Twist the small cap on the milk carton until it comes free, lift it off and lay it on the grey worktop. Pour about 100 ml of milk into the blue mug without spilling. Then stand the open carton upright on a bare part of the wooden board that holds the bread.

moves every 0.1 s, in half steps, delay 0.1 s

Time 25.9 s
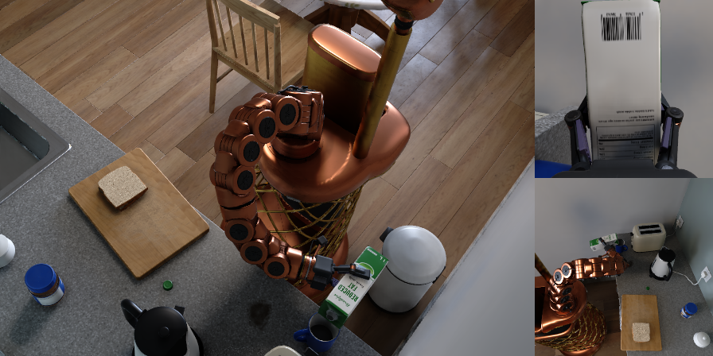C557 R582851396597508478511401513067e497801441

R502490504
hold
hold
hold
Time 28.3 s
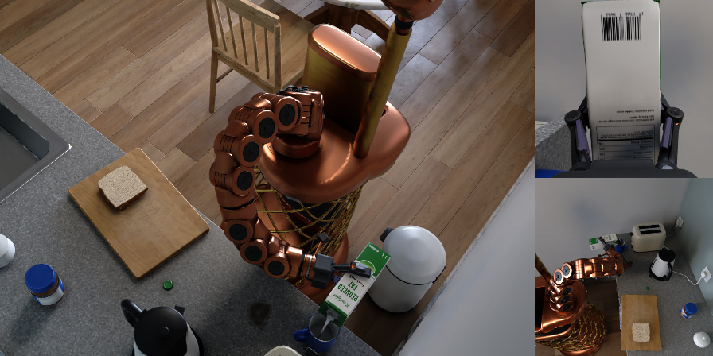C557 R583850397598505479507401510067e497802441

hold
hold
hold
hold
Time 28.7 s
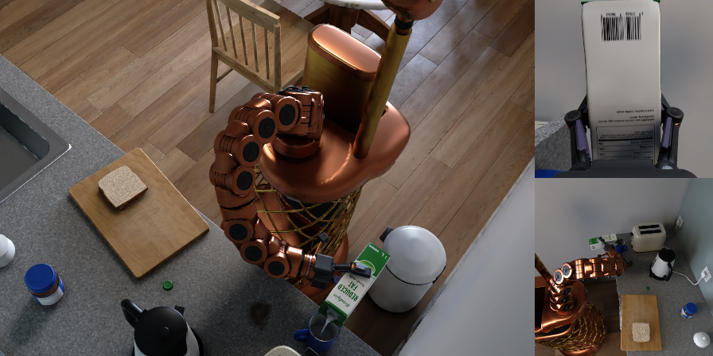C557 R583850397598505479507401510067e497801441

hold
hold
hold
hold
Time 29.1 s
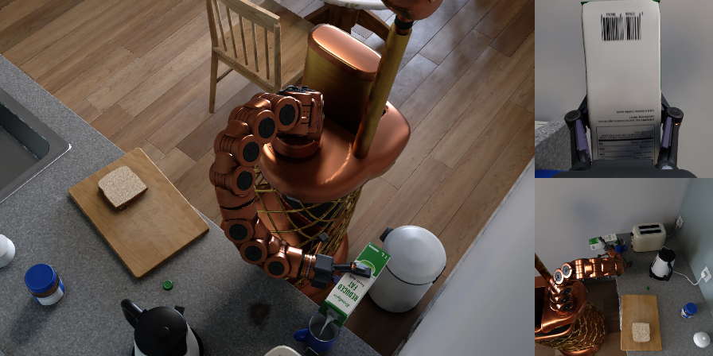C557 R583850397598505479507401510067e497801441

hold
hold
hold
hold
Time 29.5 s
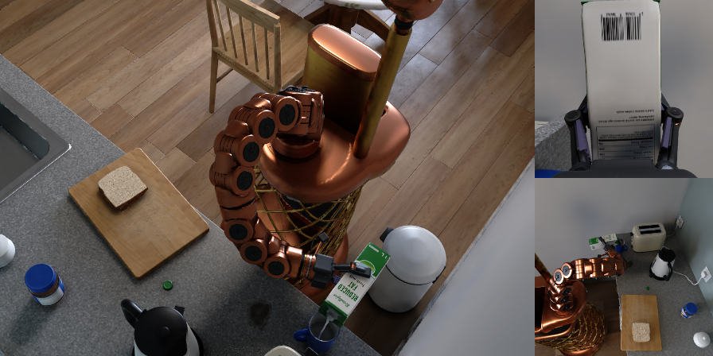C557 R583850397598505479507401510067e497801441

hold
hold
hold
hold
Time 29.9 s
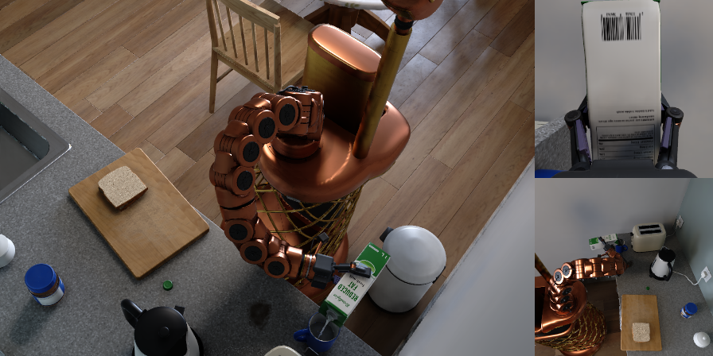C557 R583850397598505479507401510067e497801441

hold
hold
hold
hold
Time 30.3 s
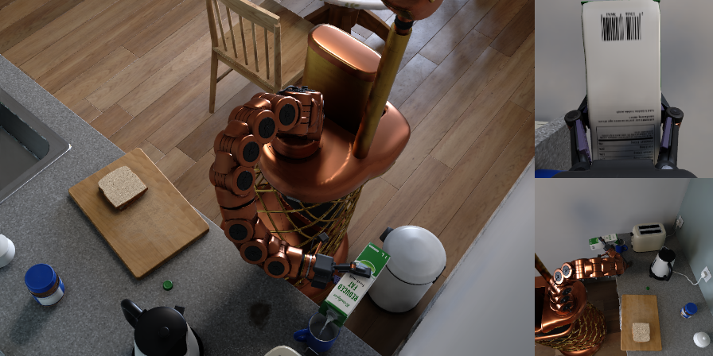C557 R583850397598505479507401510067e497801441

hold
hold
hold
hold
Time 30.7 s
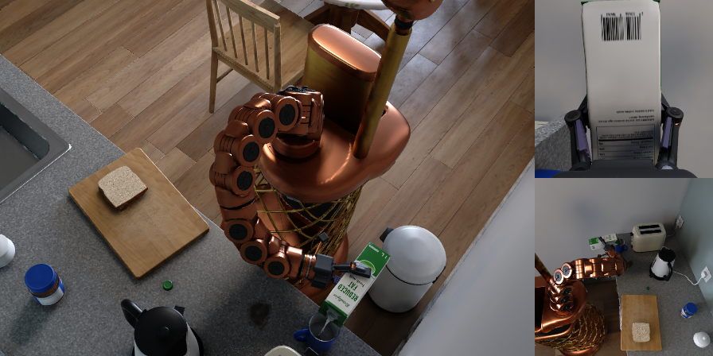C557 R583850397598505479507401510067e497801441

hold
hold
hold
hold
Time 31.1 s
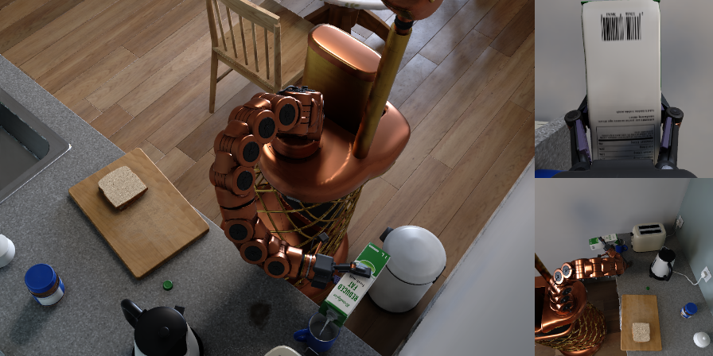C557 R583850397598505479507401510067e497801441

hold
hold
R499506497490500508500
R496516495479500517500
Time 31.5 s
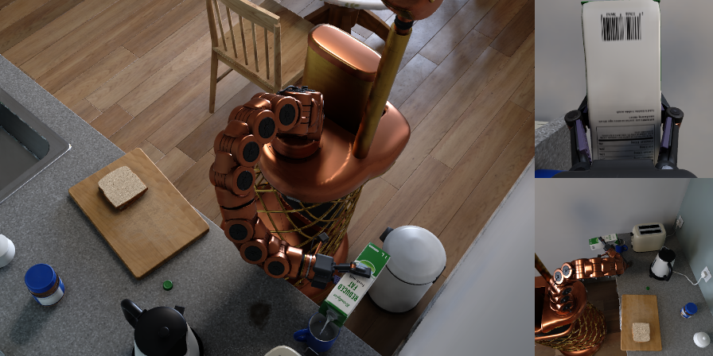C557 R583850397598505479508401510067e497801441

R493520493474500521500e504484501
R493520493471500524500
R493518493471500524500
R489510495470500523500
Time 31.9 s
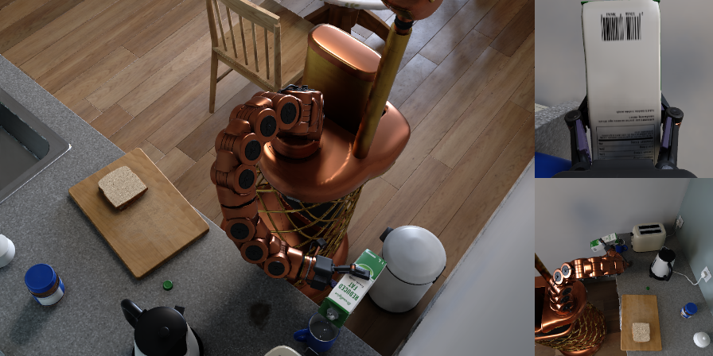C557 R582855395596516477523407530067e498799442

R474506502471504524500
R456504511473506525500
R431498523478510524500
R410492532485512521500
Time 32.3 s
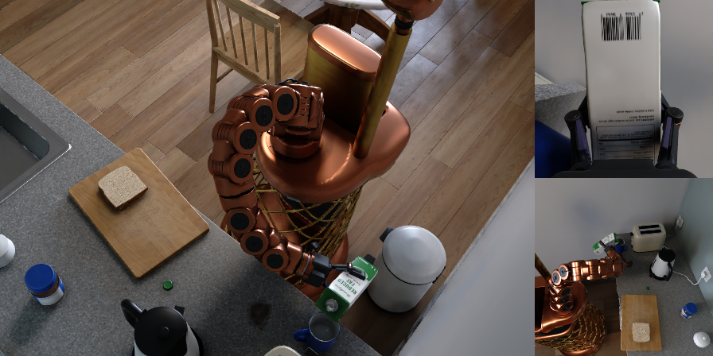C557 R575857396591527469540421547067e492795452

R402488539489514519500
R401490538490514518500
R402492539490514518500
R401490541491514516500
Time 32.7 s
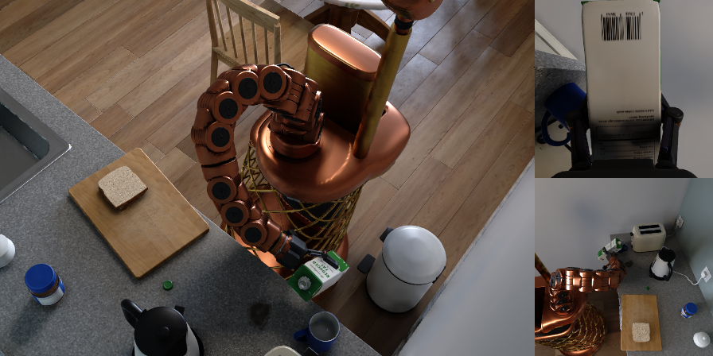C557 R555855404582536456556433549067e480790472

R401490541491514516500e470468579
R402492539491514516500
R402492539492514519500
R401490538492514519500
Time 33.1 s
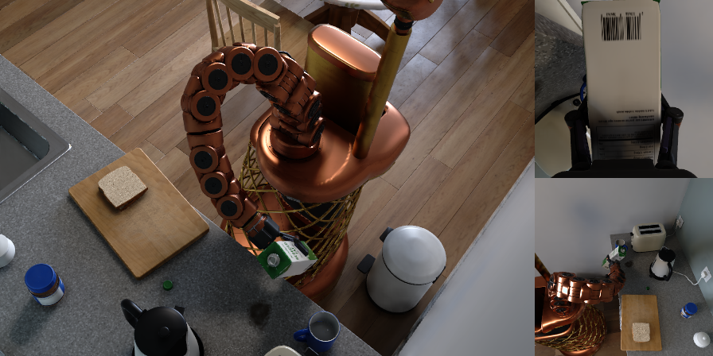C557 R534854412572542444569445547067e474784490

R401492538491514516500
R399492540491516516500
R399492540491516516500
R399490540490516518500
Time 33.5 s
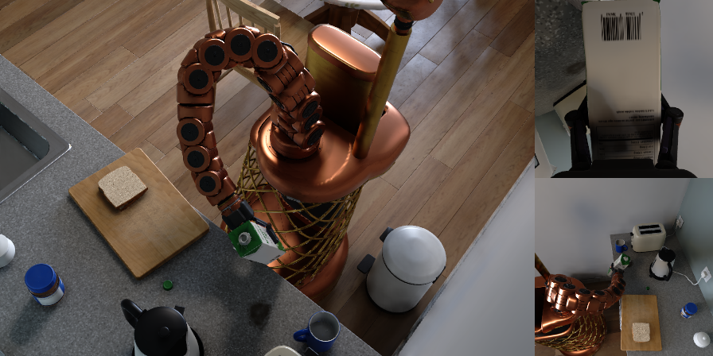C557 R514852421559546434580458542067e471781508

R399490537490516518500e492490568
R399488540490516518500e493490563
R399490540491516516500e494494561
R399490540490516518500e494500561
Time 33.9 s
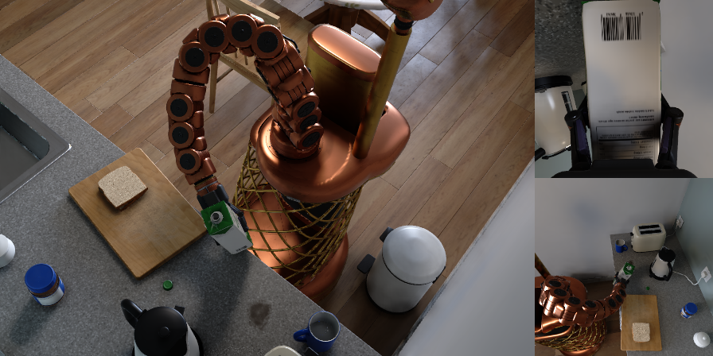C557 R493850429545547424589472535067e469780522

R399490540490516518500e492506560
R401490541489516516500e492508558
R401490541489516516500e494510554
R404490540491516516500
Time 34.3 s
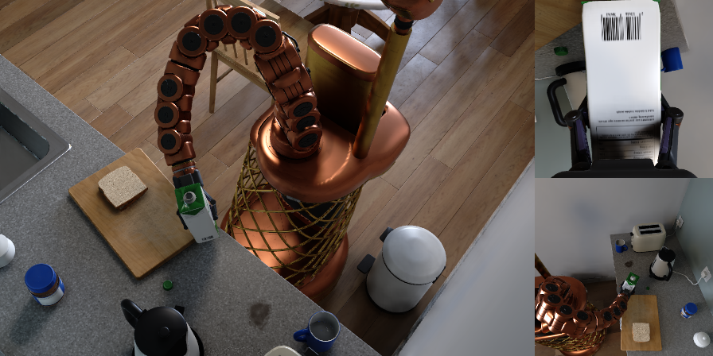C557 R472849437530546416595486527067e468781535

R411490538491514516500
R420492532491514513500
R440504524493510510500
R460516516495508507500
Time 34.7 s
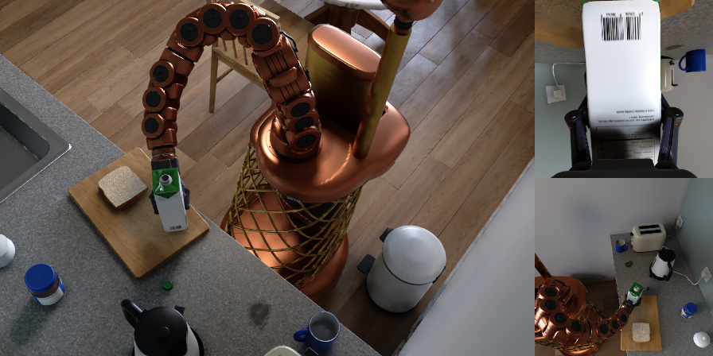C557 R454847444517543411598498518067e467785543

R479524510
R492522504
R499514502
R500506500
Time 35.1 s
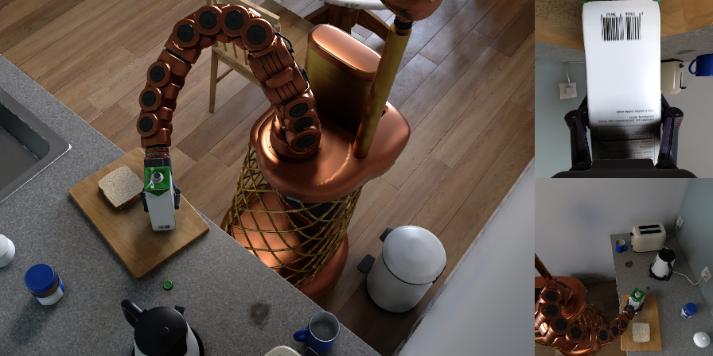C557 R450852446514542410599500515067e465790545

hold
hold
R500498500
hold
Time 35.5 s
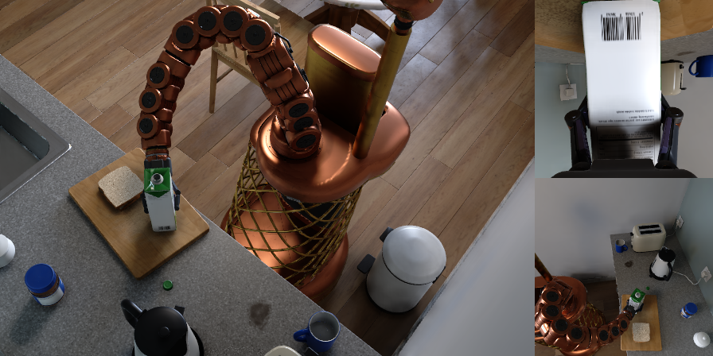C557 R450853446514542410599500515067e465790545

hold
hold
hold
hold
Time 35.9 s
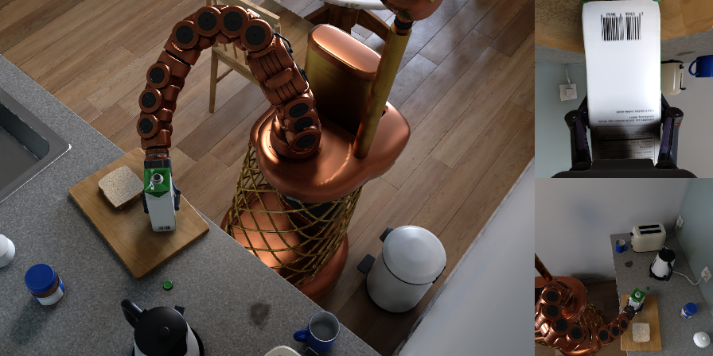C557 R450853446514542410599500515067e465790545

hold
hold
R500500500500500500529
hold
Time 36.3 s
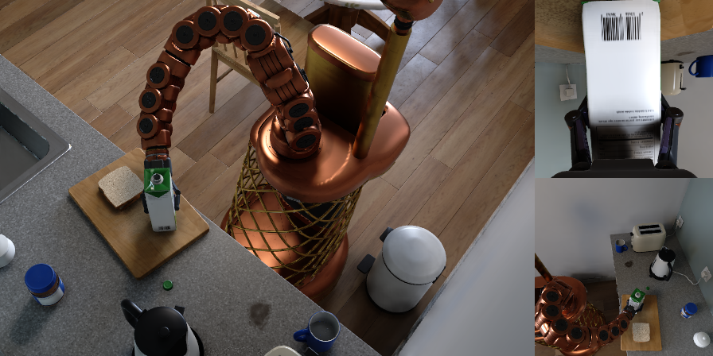C557 R450853446514542410599500515067e465790545

hold
hold
hold
hold
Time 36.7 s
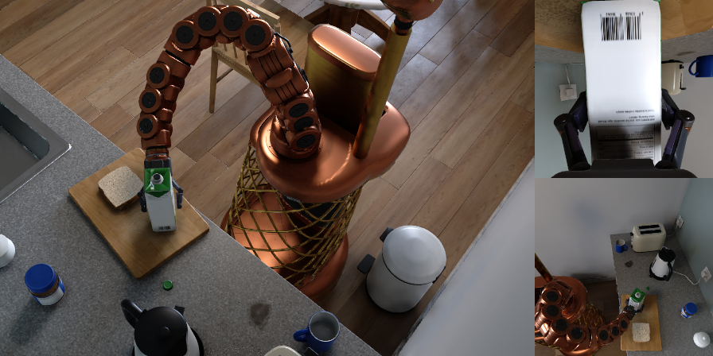C557 R450853446514542410599500515090e465790545

hold
hold
hold
hold
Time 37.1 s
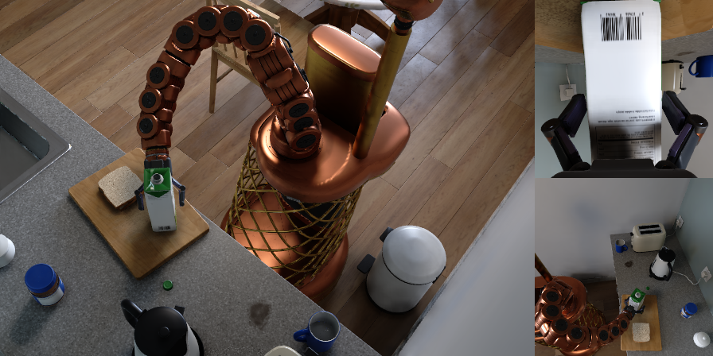C557 R450853446514542410599500515096e465790545

R498492520
R495482543
R491472559
R489466565502500501500
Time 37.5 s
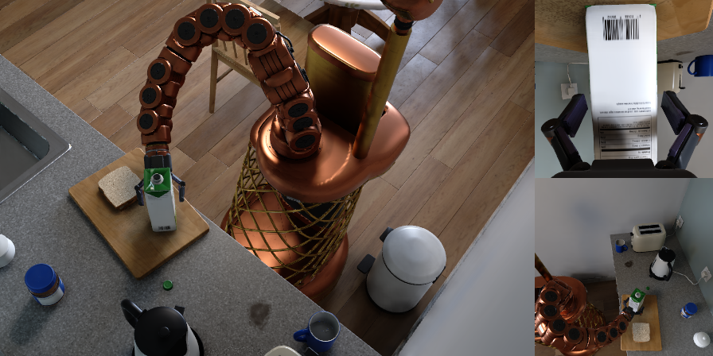C557 R450850452514542410599500515096e468787550

R488458574506500502500
R489450575512498501500
R488444567516498501500
R493442556519498501500
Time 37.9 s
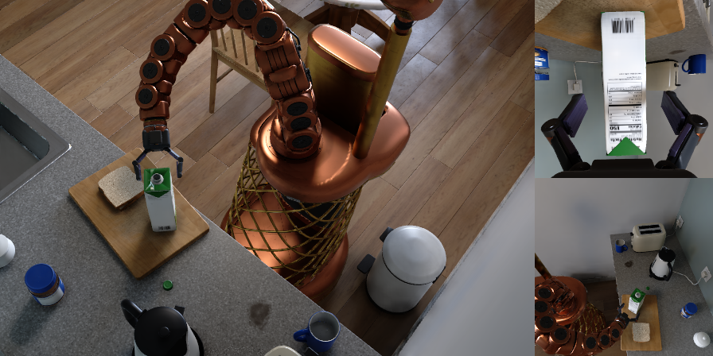C557 R447841467513548413599501515096e475773556

R494450544520500502500
R493460534518500503500
R497476518
R501492506503498499500
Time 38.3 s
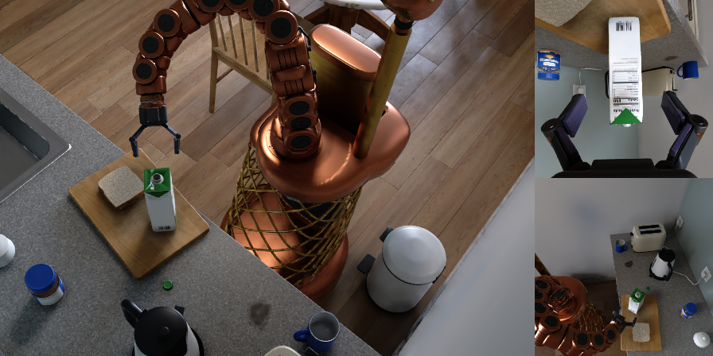C557 R445831476511559420599501514096e481761553

hold
hold
hold
hold
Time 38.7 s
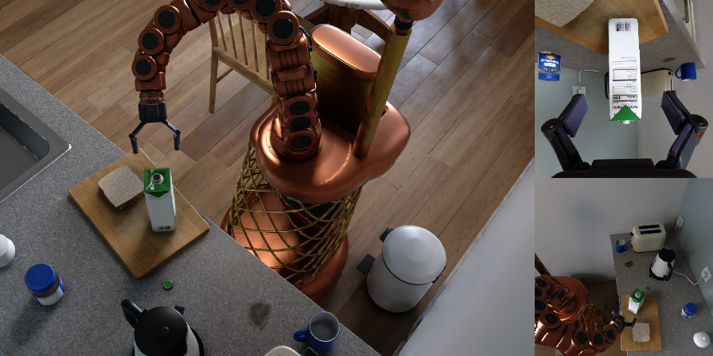C557 R446830476512559420599501515096e481761553

hold
hold
hold
hold
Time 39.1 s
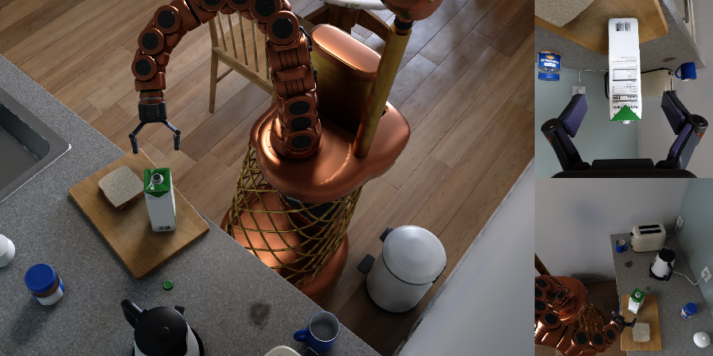C557 R446830476512559420599501515096e481761553

hold
hold
hold
hold
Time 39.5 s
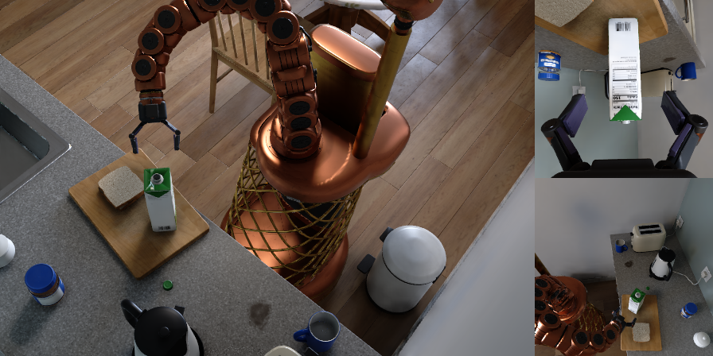C557 R446830476512559420599501515096e481761553

hold
hold
hold
hold
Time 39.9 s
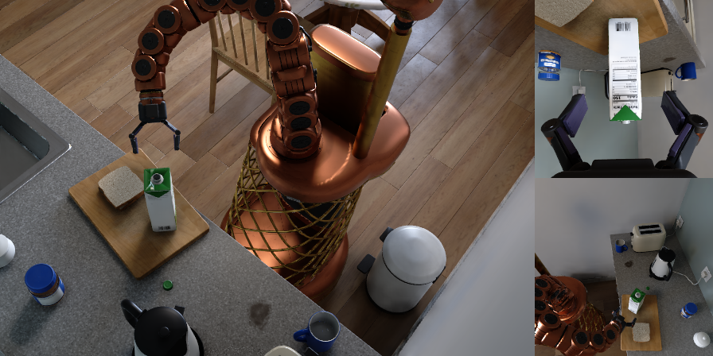C557 R446830476512559420599501515096e481761553

done
